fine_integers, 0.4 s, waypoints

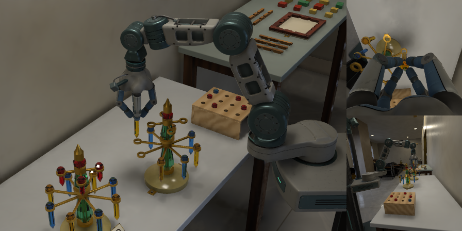R 607 -92 252, 0 -1 -100, 9 -100 1, 18, tips 0 -18 157, 19 0 157, 0 19 157, -18 0 157. Base. Camera 561 1347 1142, -4 -85 -53, -100 4 2
60739,-9173,25170,31317,1364,34,1751,0,-1756,15705,1864,0,15703,0,1895,15719,-1793,0,15726,0,0,0

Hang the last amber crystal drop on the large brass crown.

60669,-9245,21360,31398,1365,-103,250,0,-1199,15446,1008,0,15254,0,955,15266,-846,0,15314,5,0,0
